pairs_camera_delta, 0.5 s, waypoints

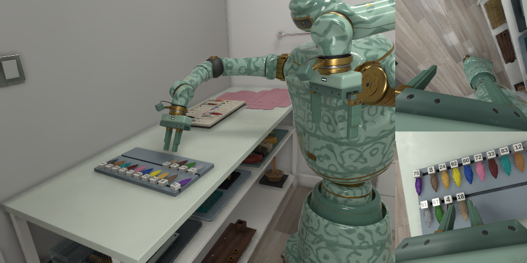R -98 60 1104, -19 98 -7, -81 -12 57, 29. L 304 -16 679, 13 93 34, -26 -30 92, 110. Base. Camera 490, -10 -94 -33

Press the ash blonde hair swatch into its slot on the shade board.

R: position x=-15 y=+28 z=-15 rotation rx=-0.1 ry=+0.1 rz=+0.1 | L: position x=+0 y=+0 z=+0
